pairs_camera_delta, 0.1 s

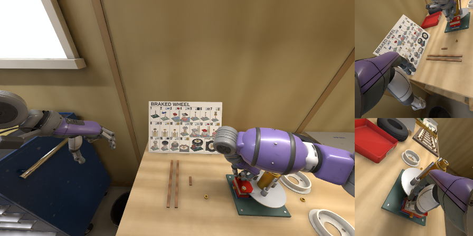R 252 236 483, -3 84 54, 99 10 -9, 5, tips 20 38 124, 23 56 124, 6 60 125, -10 43 56. L -263 112 391, 0 84 54, -72 38 -58, 75, tips 15 -2 125, 24 -92 126, 7 -92 126, -10 -40 66. Base. Head 1 33. Camera 1373, 0 -84 -54

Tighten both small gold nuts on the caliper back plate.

R: position x=+0 y=+0 z=+0 grip=+4 thumb thumb_x=+0 thumb_y=-1 thumb_z=+0 index index_x=+0 index_y=+2 index_z=+0 middle middle_x=+0 middle_y=+3 middle_z=+0 ring ring_x=+0 ring_y=+0 ring_z=+0 | L: position x=+0 y=+0 z=+0 grip=-1 index index_x=+0 index_y=+0 index_z=+0 middle middle_x=+0 middle_y=+0 middle_z=+0 ring ring_x=+0 ring_y=+0 ring_z=-1 | base forward=+0 left=+0 turn_left=+0.0 | head pan=+0.1 tilt=-0.1
